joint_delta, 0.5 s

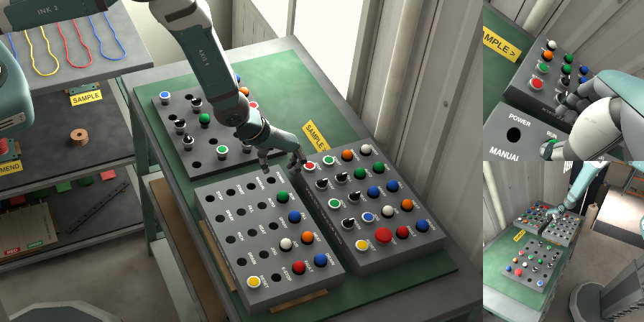R joints 27 69 92 -18 0, 599 -257 132, 0 0 -100, 89 -45 0, 41, tips 15 19 124, 21 74 125, 4 75 126. Torso joints 939. Camera -113 -1072 1276, 41 56 -72, 82 -58 2

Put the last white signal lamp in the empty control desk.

R381485539476498499t500501500i500499500m500500500
